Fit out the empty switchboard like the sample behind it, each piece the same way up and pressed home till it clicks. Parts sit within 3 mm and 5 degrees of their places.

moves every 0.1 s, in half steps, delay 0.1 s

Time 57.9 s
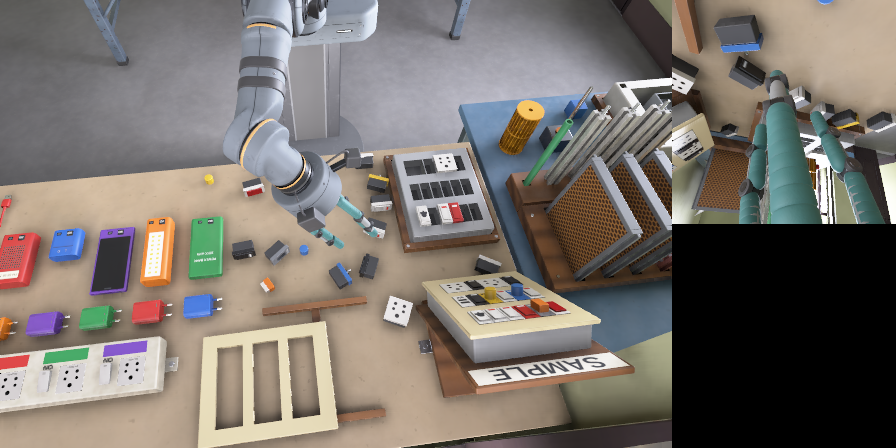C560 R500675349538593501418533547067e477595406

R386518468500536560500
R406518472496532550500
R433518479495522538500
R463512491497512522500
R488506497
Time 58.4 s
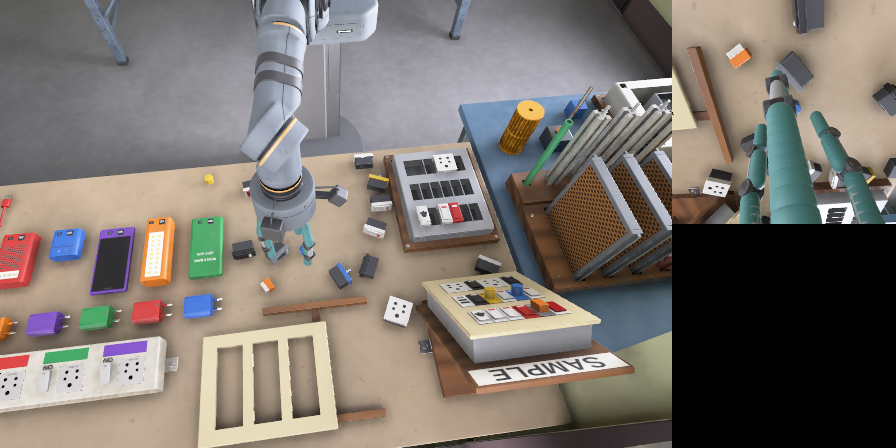C560 R475679342494600495428499569067e481598404

hold
hold
hold
hold
R499516498500498500500
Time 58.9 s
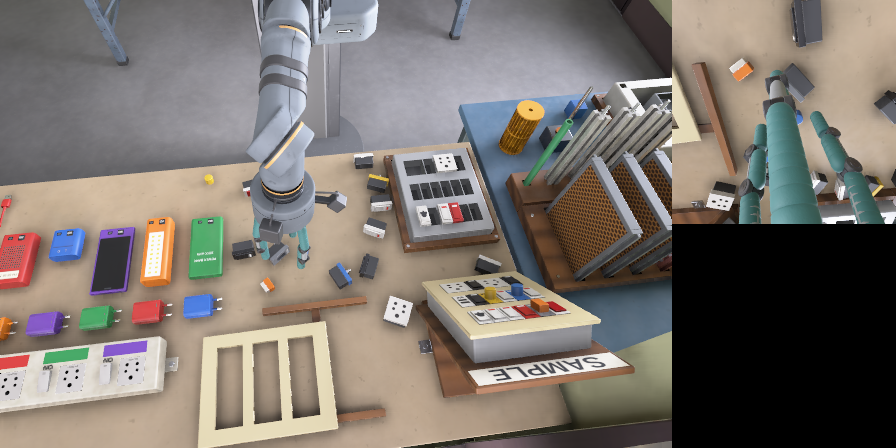C560 R474679342493600495429498570067e482598404

R495530495500496500500
R496538493
R497534495
R499524498
R500512500500498500477
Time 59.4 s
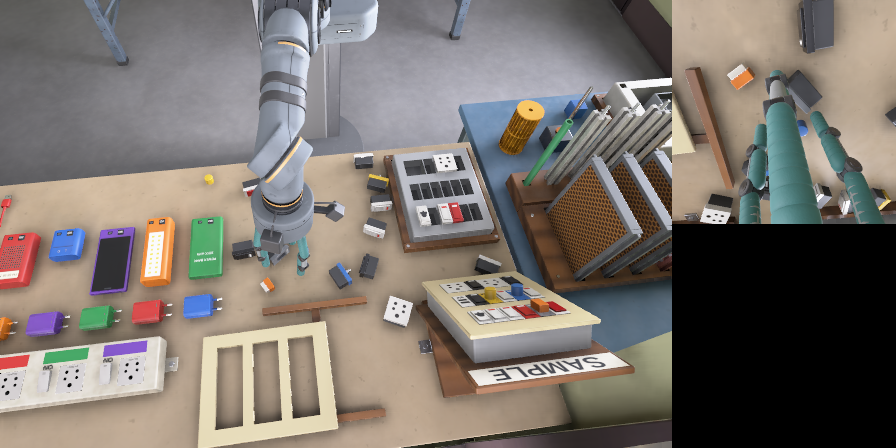C560 R473687341493600495427498569067e481603403

R500506500
hold
hold
hold
hold
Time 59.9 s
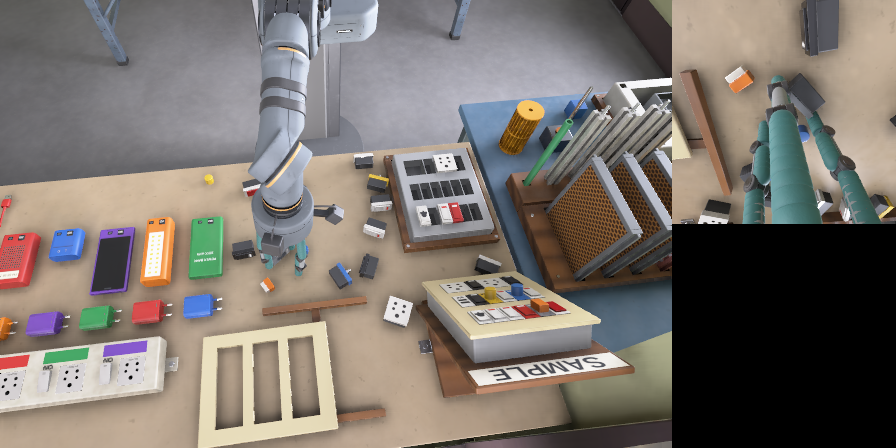C560 R473688341493600495427498568054e481603402

hold
hold
hold
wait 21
R500498500
R500482500
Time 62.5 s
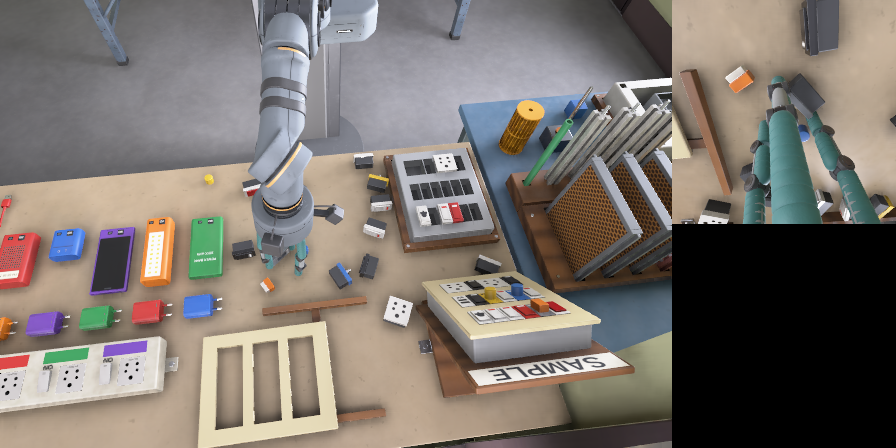C560 R473688341493600495427498568053e481603402

R504468501500500498500
R527466509501494488500
R556474516502486476500e501476513
R587476524501478461500e498472516
R610476529500472451500
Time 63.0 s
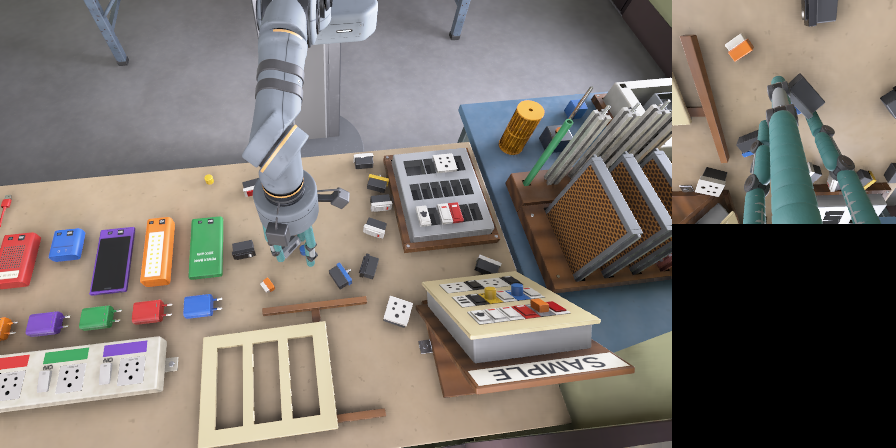C560 R485680344510599496421511561053e481597405

R616474531497470444500
R618472531494470441500
R620470532492472442500
R619470534490474442500
R619468534488474441500
